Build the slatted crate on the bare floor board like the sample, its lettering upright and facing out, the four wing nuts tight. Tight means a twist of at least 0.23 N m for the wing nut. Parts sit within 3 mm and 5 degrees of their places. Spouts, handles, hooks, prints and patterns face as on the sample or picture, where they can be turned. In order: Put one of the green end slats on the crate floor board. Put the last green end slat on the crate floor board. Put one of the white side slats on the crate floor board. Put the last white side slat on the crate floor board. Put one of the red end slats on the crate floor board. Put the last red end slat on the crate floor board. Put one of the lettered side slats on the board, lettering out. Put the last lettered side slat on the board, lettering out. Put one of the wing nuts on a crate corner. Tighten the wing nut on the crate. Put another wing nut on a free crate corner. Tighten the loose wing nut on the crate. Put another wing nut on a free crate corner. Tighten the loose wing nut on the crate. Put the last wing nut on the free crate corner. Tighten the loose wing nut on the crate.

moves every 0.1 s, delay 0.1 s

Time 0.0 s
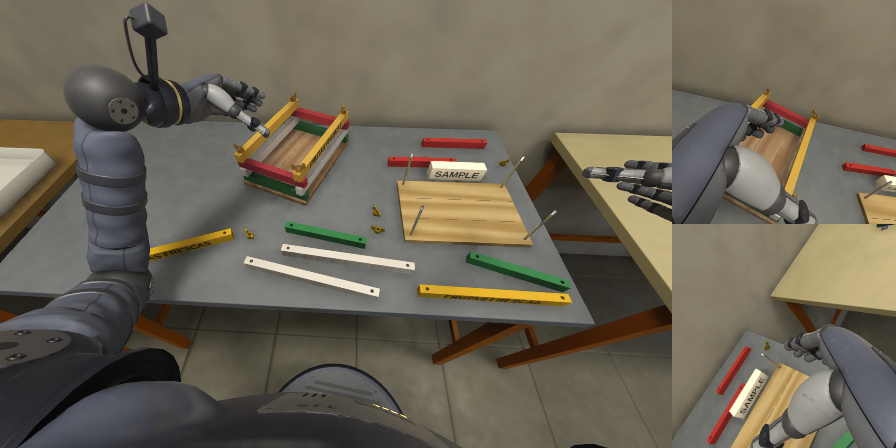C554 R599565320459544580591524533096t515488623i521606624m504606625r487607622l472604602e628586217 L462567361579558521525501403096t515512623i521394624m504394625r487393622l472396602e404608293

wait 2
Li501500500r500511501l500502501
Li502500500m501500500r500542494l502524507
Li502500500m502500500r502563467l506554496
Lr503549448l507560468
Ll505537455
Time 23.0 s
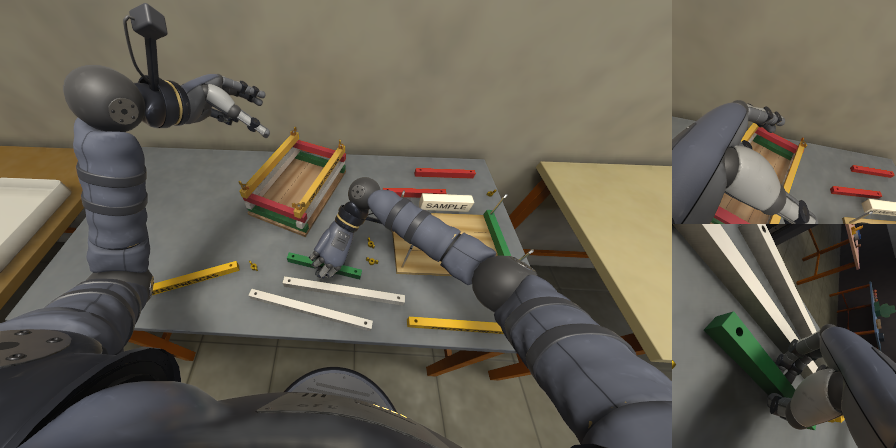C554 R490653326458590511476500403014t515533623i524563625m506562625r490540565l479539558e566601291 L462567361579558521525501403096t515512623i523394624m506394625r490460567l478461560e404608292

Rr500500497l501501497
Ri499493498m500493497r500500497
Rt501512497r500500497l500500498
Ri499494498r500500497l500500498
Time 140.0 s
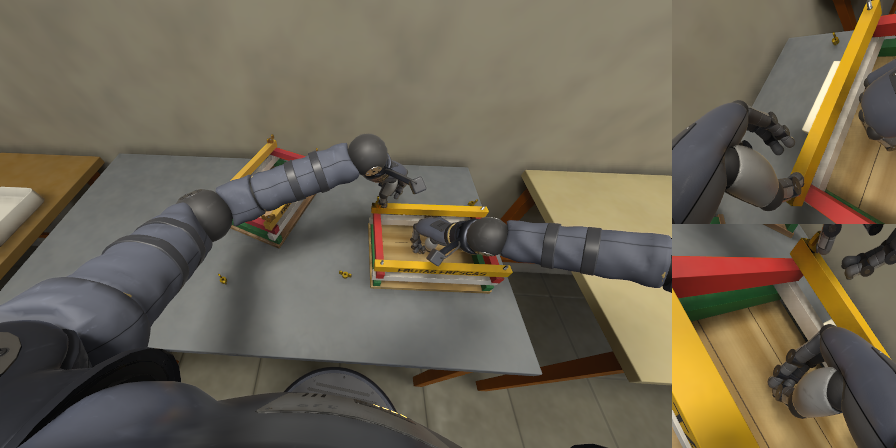C554 R553650338500600501453499588000t514543623i523549625m506550625r490543556l478542551e621563274 L531625360500600500435500424030t518475624i524429626m507430625r490460566l479461559e438591320

L491502506t498503500
L492502508t497503500
L493502510t497502500
L495502512t496501500
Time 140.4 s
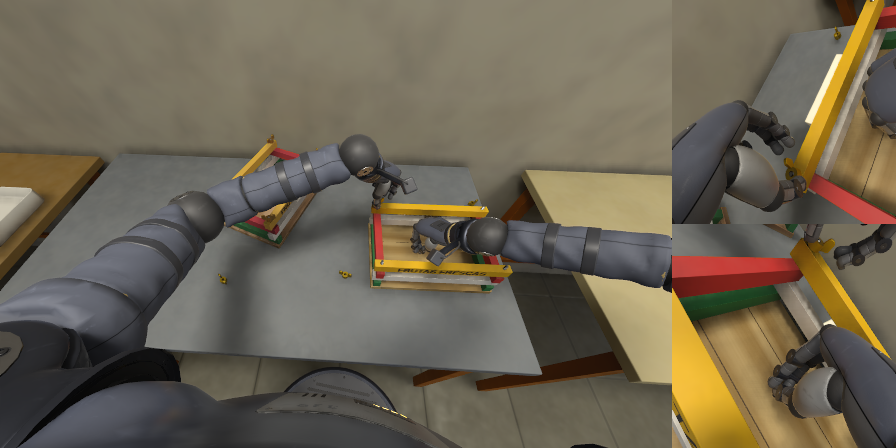C554 R553650338500600501453499588000t514543623i523549625m506550625r490543556l478542551e621563274 L527625361500600500435500424034t518479624i524429626m507430625r490460566l479461559e435591320

L498502514e499495503
L501502514t496498500e501495503
L503502513t497497500e504496503
L507503511t498496500
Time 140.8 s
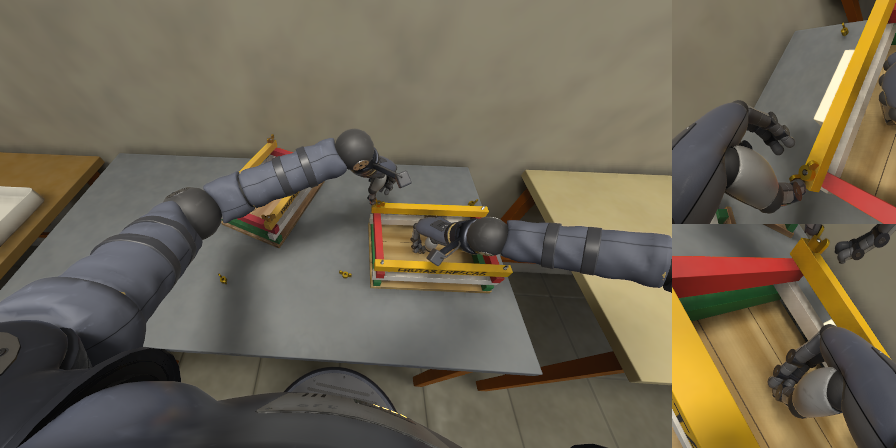C554 R553650338500600501453499588000t514543623i523549625m506550625r490543556l478542551e621563274 L526625365500600500435500424036t514481625i524429626m507430625r490460566l479461559e435589321

L509503510t499495499
L511502507t500495499
L511502505t501495499
L512502501t502496500
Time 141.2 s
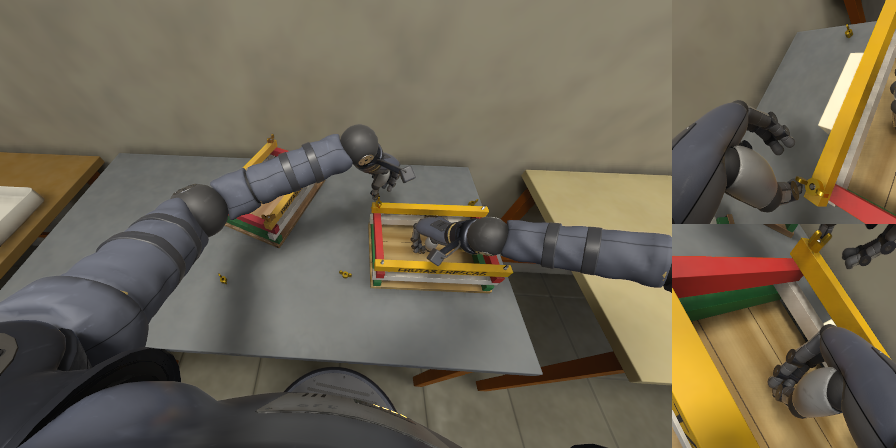C554 R553650338500600501453499588000t514543623i523549625m506550625r490543556l478542551e621563274 L529625368500600500435500424033t512478624i524429626m507430625r490460566l479461559e439589321

L510502499
L509502496t503498500
L507503495
L504503493t504500500
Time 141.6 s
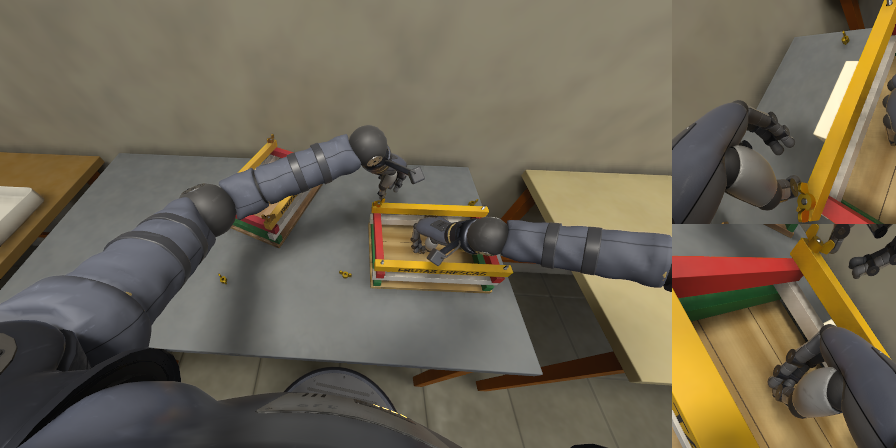C554 R553650338500600501453499588000t514543623i523549625m506550625r490543556l478542551e621563274 L533625366500600500435500424029t513474624i524429626m507430625r490460566l479461559e442589321

L501503492t503501500
L498503493t503503500
L496503494
L493503496t502505501
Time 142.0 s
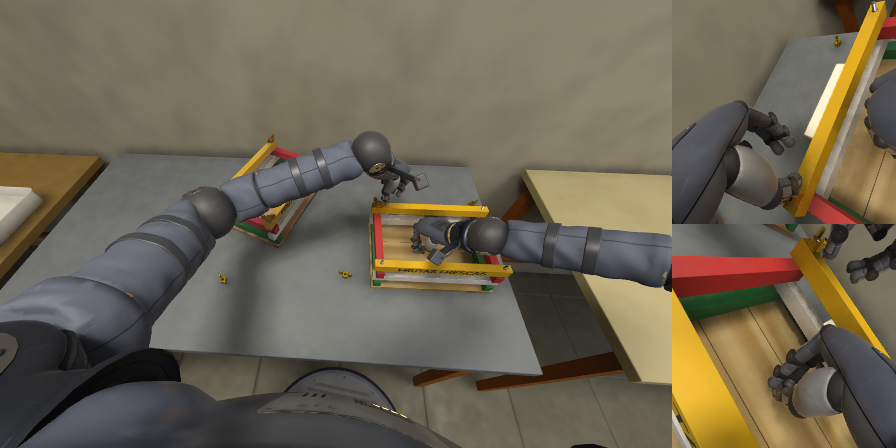C554 R553650338500600501453499588000t514543623i523549625m506550625r490543556l478542551e621563274 L533625362500600500435500424028t516473624i524429626m507430625r490460566l479461559e440590320

L492503498t501505501
L490503501t499505501
L490502504
L491502507t497503500
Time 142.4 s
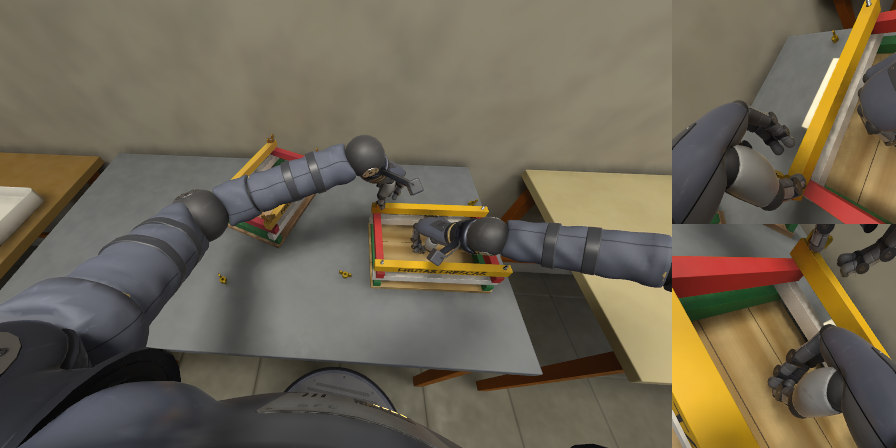C554 R553650338500600501453499588000t514543623i523549625m506550625r490543556l478542551e621563274 L529625360500600500435500424032t518477624i524429626m507430625r490460566l479461559e436591320

L492502510
L494502512t497502500
L496502513t496500500
L500502514
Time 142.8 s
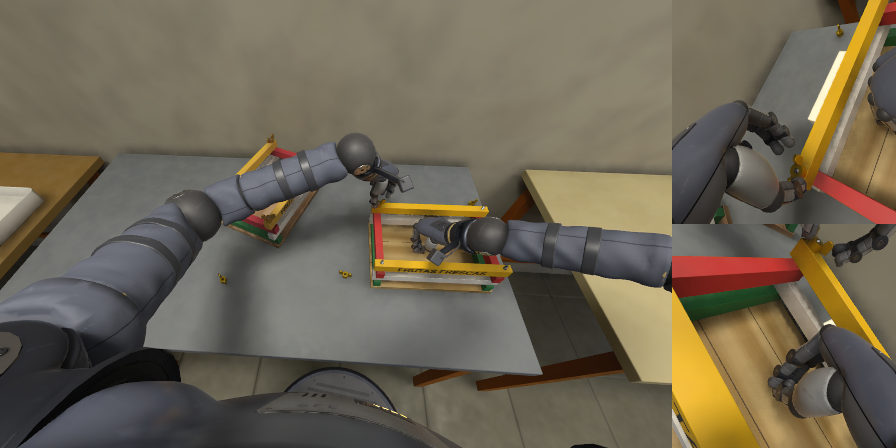C554 R553650338500600501453499588000t514543623i523549625m506550625r490543556l478542551e621563274 L526625363500600500435500424035t517480625i524429626m507430625r490460566l479461559e434591320

L503502513t496498500
L506502512t497496500
L508503511
L509503508t499494499
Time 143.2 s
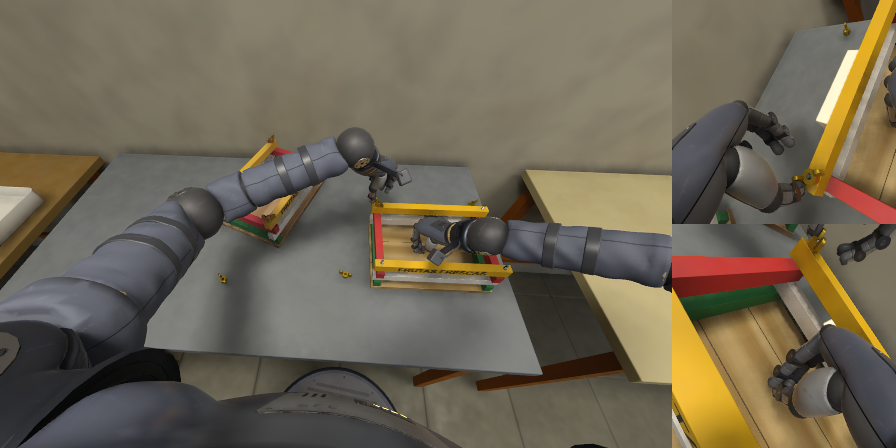C554 R553650338500600501453499588000t514543623i523549625m506550625r490543556l478542551e621563274 L527625367500600500435500424036t513481625i524429626m507430625r490460566l479461559e437590321

L510501506t501493499
L506494504t502493499
L499487501t503493499
L491488488t504493499e485495501
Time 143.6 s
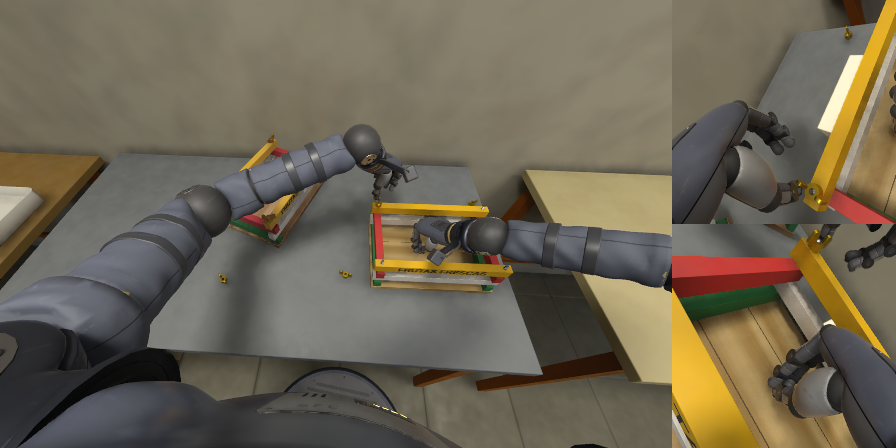C554 R553650338500600501453499588000t514543623i523549625m506550625r490543556l478542551e621563274 L529623368500600500435500424033t511478624i524429626m507430625r490460566l479461559e438588321

L486494477t503497499
L489499483t501502500
L497501495t500504501
L501502502
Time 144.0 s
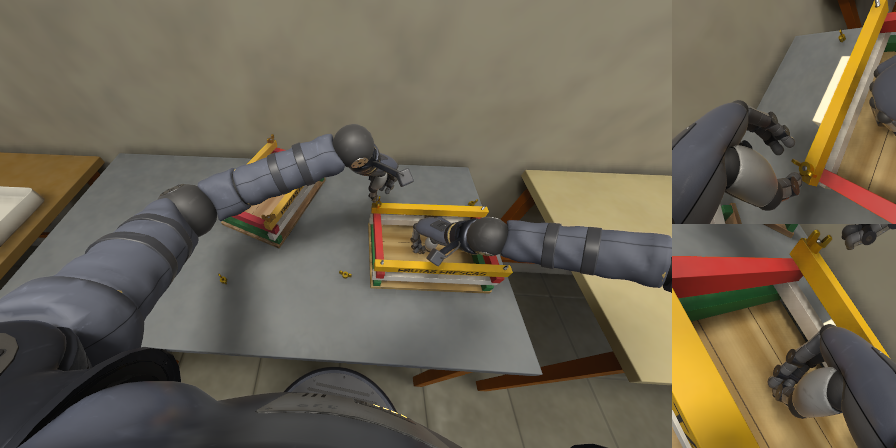C554 R554650338500600501453499588000t514543623i523549625m506550625r490543556l478542551e621563274 L525620360500600501435501424030t515474624i524429626m507430625r490460566l479461559e433589321

hold
L501502503499499500500t500496500i499506500m500504500
L501502504499496500500t500494500i499507500m500505500
L501501504499492500500t500494500i500507500m500505500
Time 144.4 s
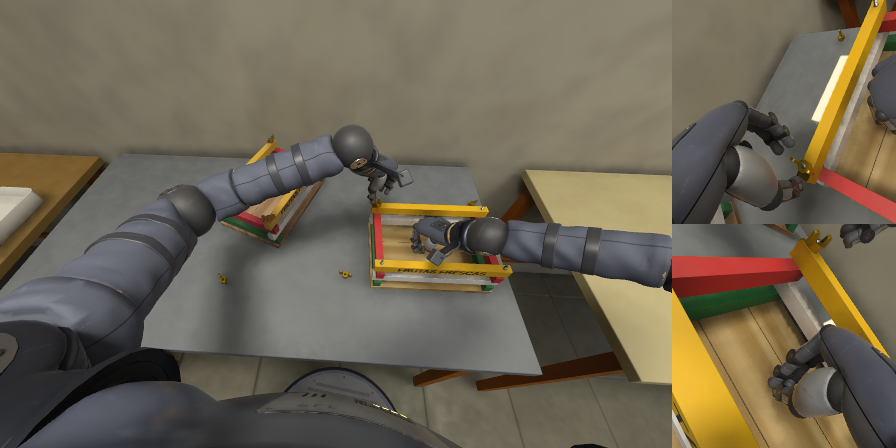C554 R553650338500600501453499588000t514543623i523549625m506550625r490543556l478542551e621563274 L525620360500600500436500423027t515475625i524432626m507432625r490460566l479461559e433589321

L501501503499487500500t500495500i500505499m500505500
L501502502500484501500t500498499m500501499
L500503502500480501500t501494498i499505499m500503499r500500498l500500499
L501503502500476500500t500498500i500501500m500501500r500500499l500500501
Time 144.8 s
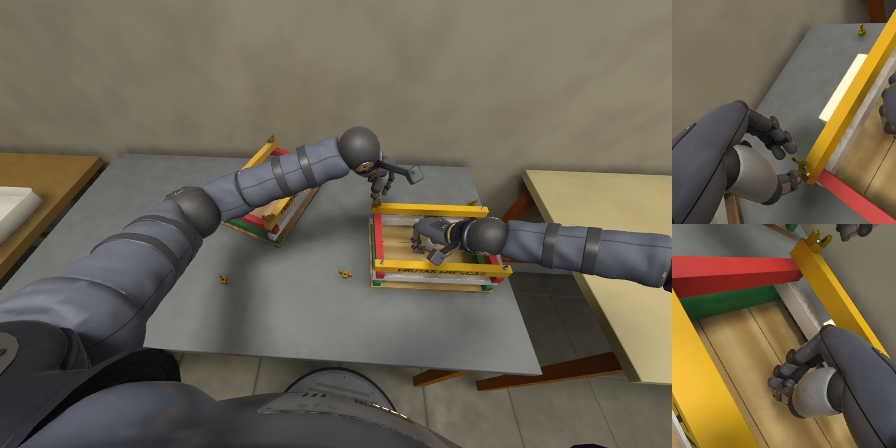C554 R553650338500600501453499588000t514543623i523549625m506550625r490543556l478542551e621563274 L525620360500600500452500412016t515469624i524439625m507437625r490460566l479461559e437590320

L500502502499469500500t500494499i500502499m500504499r500500499l500500499
L501502502499462501500t501490497i500504498m499505498r500500497l500500497
L501502502500457501500t500502501i500498501m500500501r500500501l500500501e538501498
L501502501500457501500l500500502
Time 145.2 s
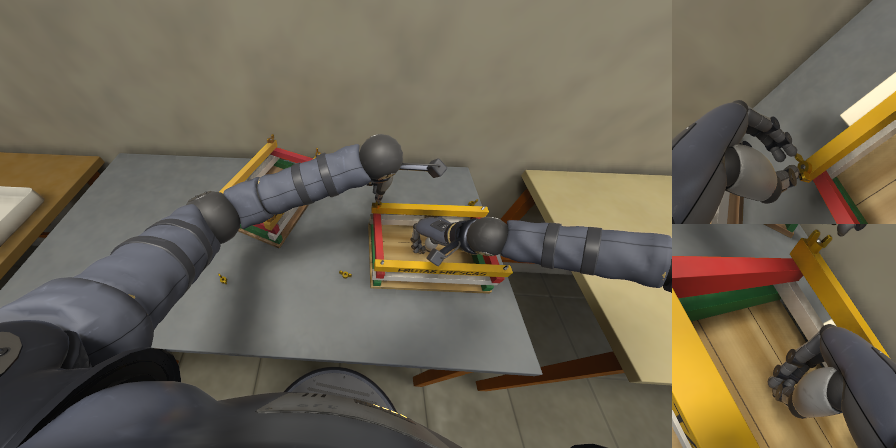C554 R553650338500600501453499588000t514543623i523549625m506550625r490543556l478542551e621563274 L524620360501600499499499400003t516460622i523443624m506441623r490460564l479461557e449592319

L501502501499460501500l500500502e537495497
L502502501499464501500e531482504
L502502502500468501500e521460515
L501502503500472501500e516452517
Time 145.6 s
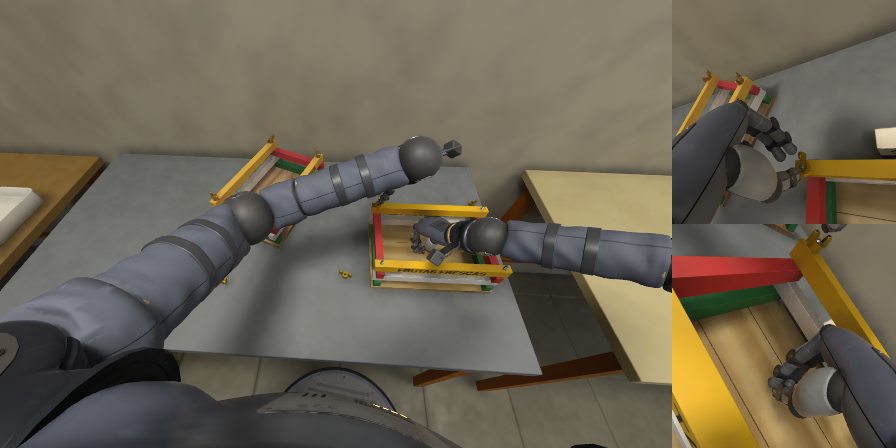C554 R553650338500600501453499588000t514543623i523549625m506550625r490543556l478542551e621563274 L525620359501600499553499415013t515467625i523439626m506439626r490460566l478461560e462584321

L500504504499477501500e515465509
L501508503499482500500e514483502
L501512502499488500500e509494499
L501515503e504499499
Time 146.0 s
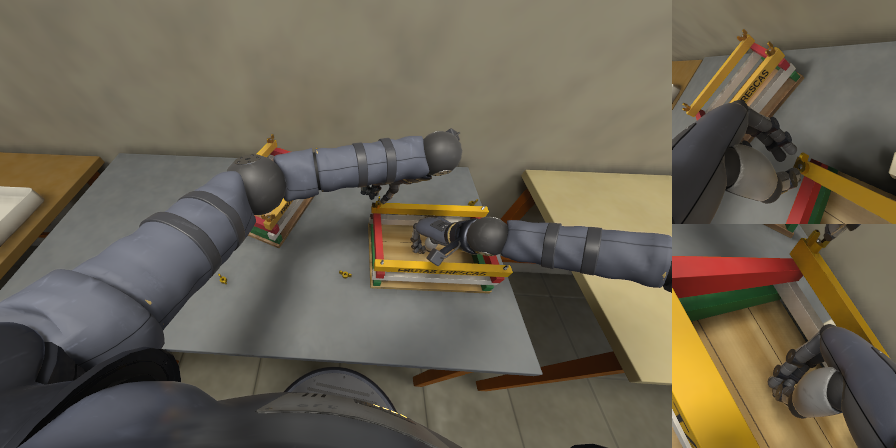C554 R553650338500600501453499588000t514543623i523549625m506550625r490543556l478542551e621563274 L524622359500600500577500436014t515468625i523439626m506439626r490460566l478461560e467574323

L501512503500504500500e496496502
L501507503500514500500e487487507
L500503504499525500500e477483510
L499502505499534500500e468487510
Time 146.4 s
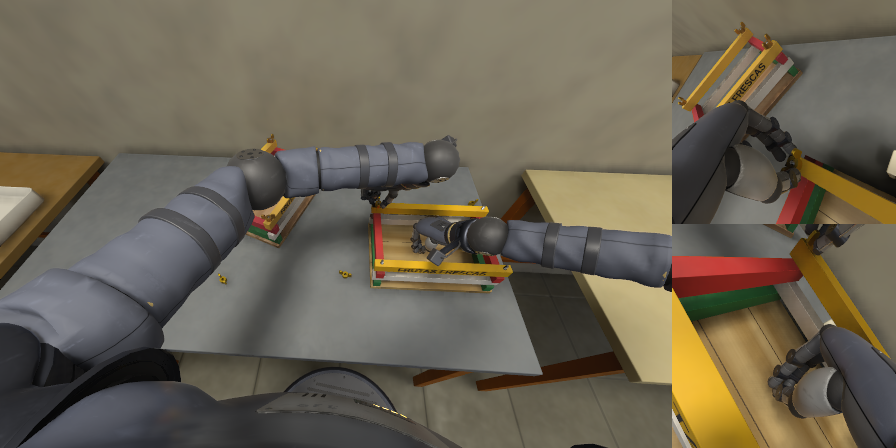C554 R553650338500600501453499588000t514543623i523549625m506550625r490543556l478542551e621563274 L524625359500600500569500428014t515468625i523439626m506439626r490460566l478461560e462570326

L500502505499539499500e464489509
L501502505499540499500e462496506
L501502505500540500500t499498499i501501499e463497504
L501502505500541500500t498498499
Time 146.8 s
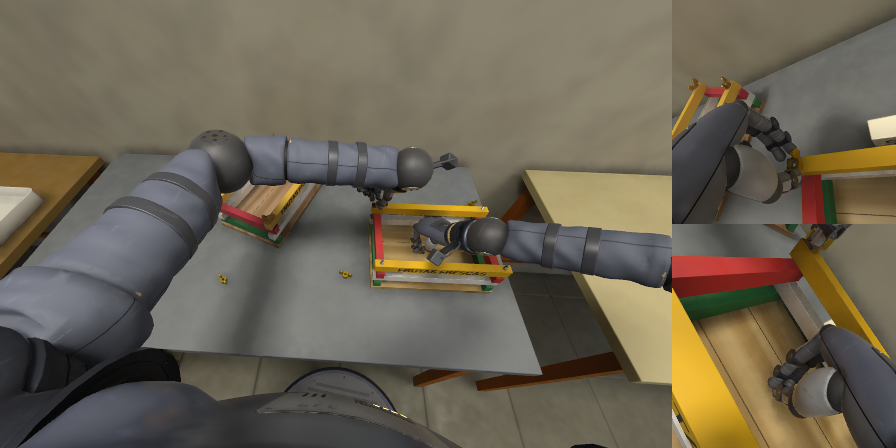C554 R553650338500600501453499588000t514543623i523549625m506550625r490543556l478542551e621563274 L524625359500600499520499402016t516469625i523438626m506439626r490460566l478461560e448567329

L501502505500541499500t498497499
L502502505499541499500
L502502505499541499500t497496499e471492499
L502502505499541499500
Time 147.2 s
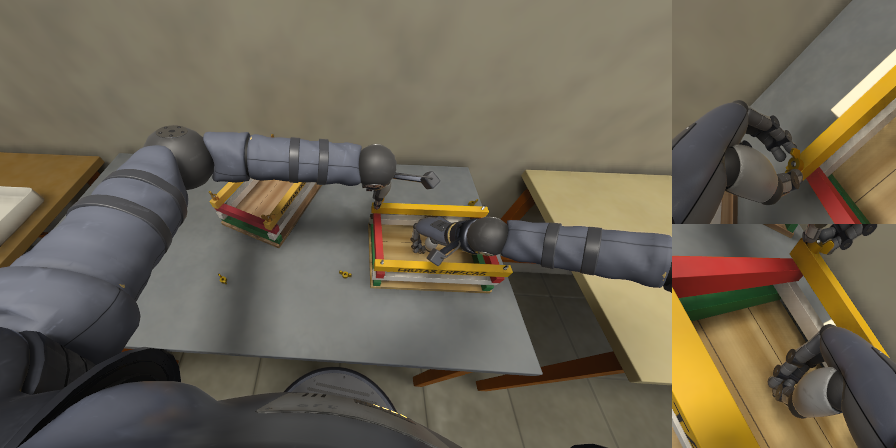C554 R553650338500600501453499588000t514543623i523549625m506550625r490543556l478542551e621563274 L525625360500600499461499408016t517470625i524438625m506439626r490460566l478461560e434565329

L502502504500540500500t496495499
L502502504500539500500i500502500
L502502504499539499500t495495499
L503502505499538499500t494495499i500503500
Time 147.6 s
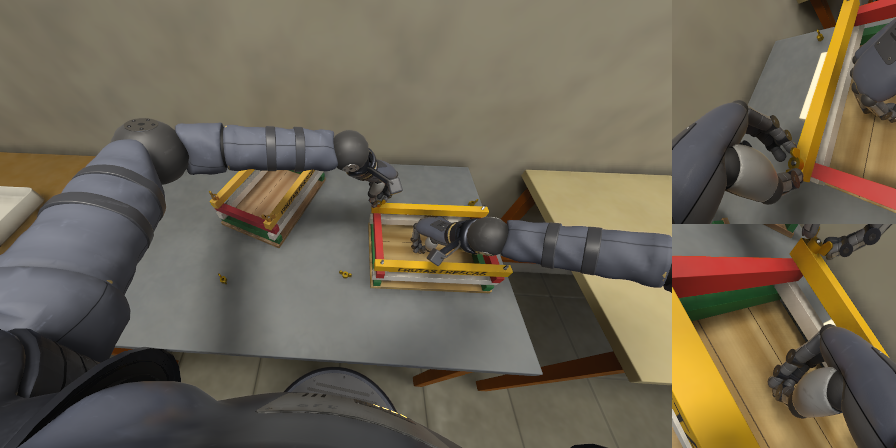C554 R553650338500600501453499588000t514543623i523549625m506550625r490543556l478542551e621563274 L525625360499600500417499445016t517469625i524437626m507439626r490460566l478461560e428562328

L503502504499536499500t494494498i500504499
L503502504499537500500t492494498
L503503503499538500500t491493497
L503503503499540499500t489492497i500505499
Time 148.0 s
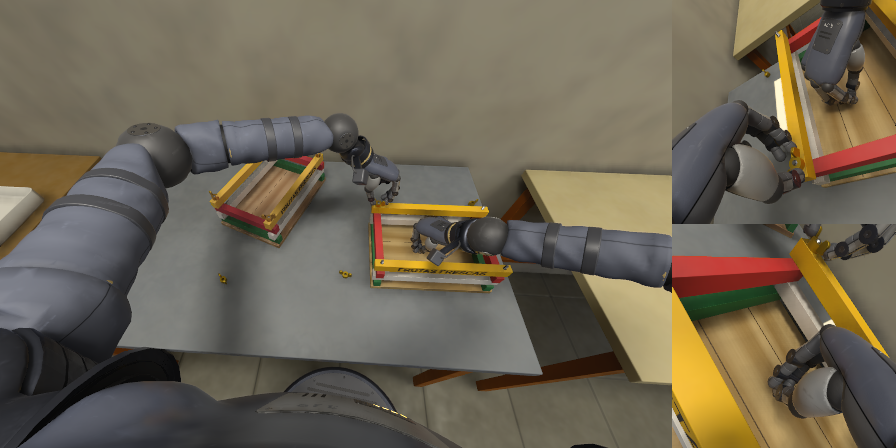C554 R553650338500600501453499588000t514543623i523549625m506550625r490543556l478542551e621563274 L526625361499600500400499495017t520470625i524437626m507439626r490460566l478461560e433567328

L502502503499540499500i500505499
L503502502499535500500t488492497i500506498e534502500
L503502502500528500500t487492497
L502502502500517500500t486491497i500507498
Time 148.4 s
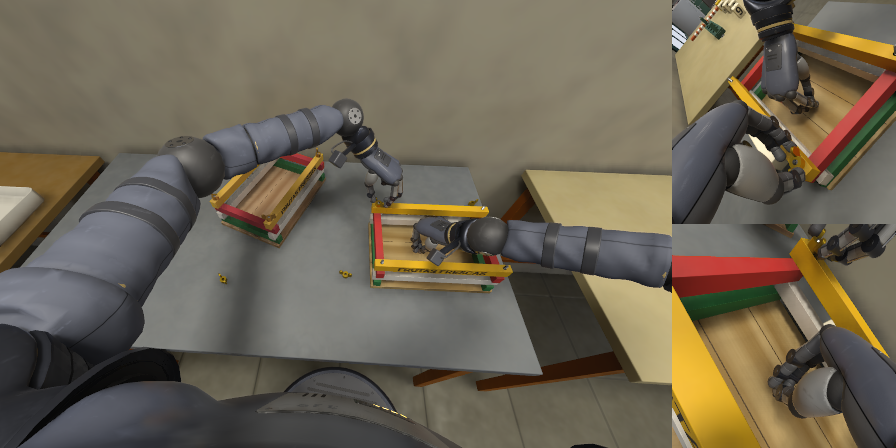C554 R553650338500600501453499588000t514543623i523549625m506550625r490543556l478542551e621563274 L526625360500600500410500544017t520470625i524436626m507439626r490460566l478461560e445570328

L501502503499506500500t484494497i500504498m500496500
L500502504499490501500t482499496i500500498m500492500
L500502504499476501500t481500496i500499498
L500502504499469501500t482500497i500499499e470496500
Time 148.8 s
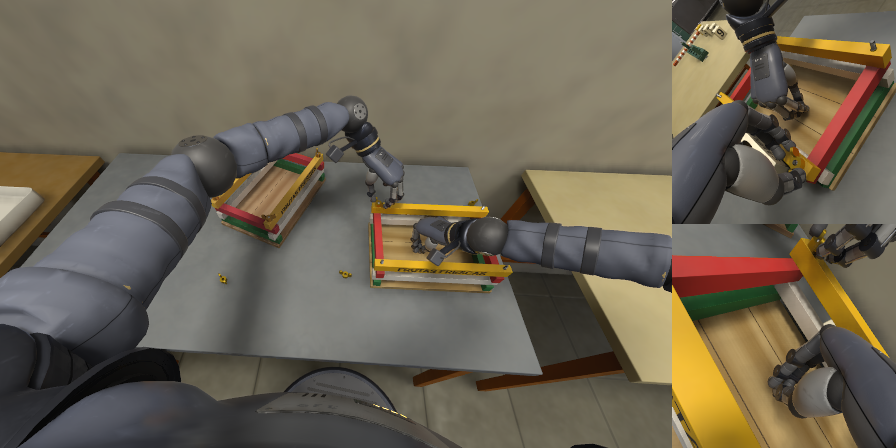C554 R553650338500600501453499588000t514544623i523549625m506550625r490543556l478542551e621563274 L526625360500600500409500542022t517471624i524434625m507433625r490460566l478461560e441570328

L500501505500467501500t486501498i500499500e472491500
L501496505500473500500t490501498i500498500e480487501
L502493503499482500500t497501499i500497501
L501491502499488500500t509503502
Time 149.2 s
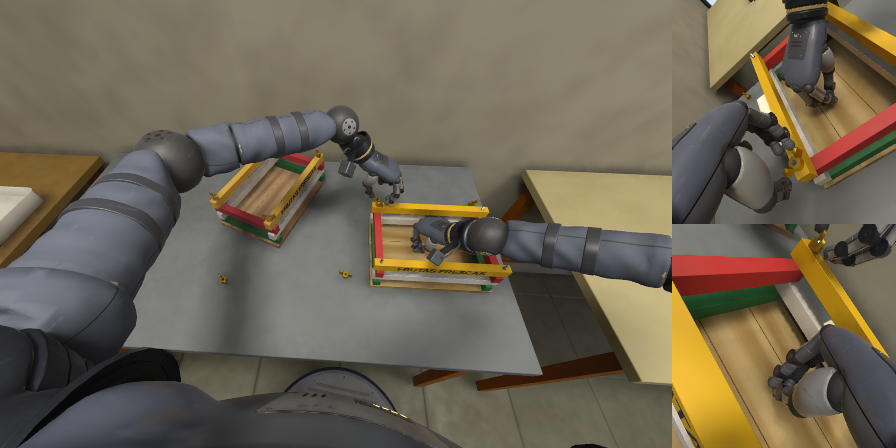C554 R553650338499600501453498588000t514544623i523549625m506550625r490543556l478542551e621563274 L526624361501600500400501501026t502472621i524432624m507431626r490460566l478461560e432566328

L501491502499492500500t512503503
L501493502t510502502
L500498503500499501500t505500501
L500502503
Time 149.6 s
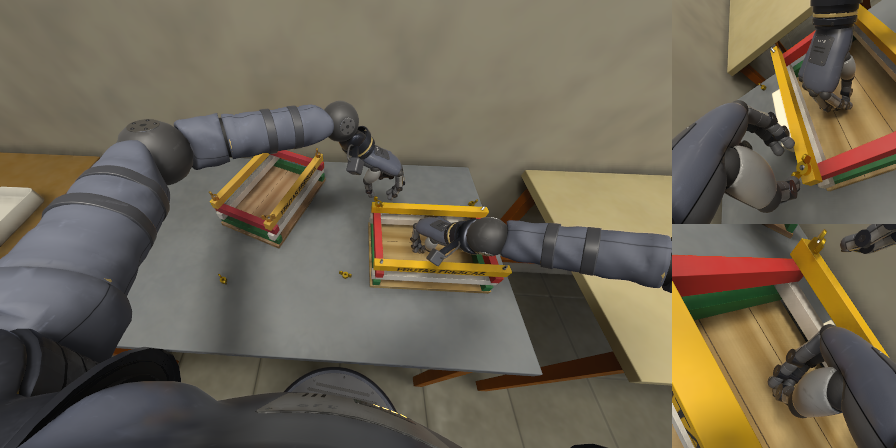C554 R553650338499600502453498588000t514544623i523549625m506550625r490543556l478542551e621563274 L526620360501600499400501492030t513476624i524431625m507431626r490460566l478461560e431563328

hold
R503516498t503511496 L501503502499500500500t501500500
R501504498t502505497i499500499m500499498r500499502l501499501
R499488498499501500500t501492500i501511501m500510500r500498504l501497503
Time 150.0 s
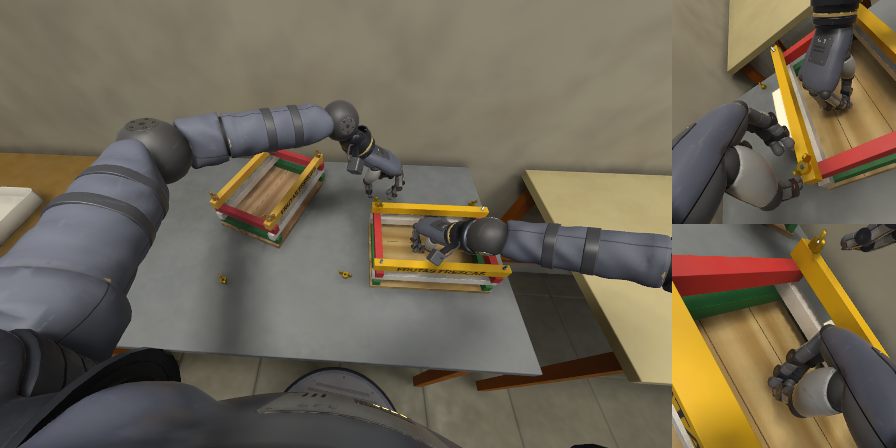C554 R553650338500600501453499588000t514544623i523549625m506550625r490543556l478542551e621563274 L526620360500600499400500492029t515475624i524431625m507431626r490460566l478461560e431563328

R488472496500505500500t501482501i501519502m500516500r500498508l501498507
R477462493501511500500t500481502i501515501m500517501r500499505l500499505
R467462489501515500500t500488501i500510500e491496513 L497497499501499498500
R462465489500518500500t500499500i499500499m500501500r500500502l500500502 L495497501501498496500
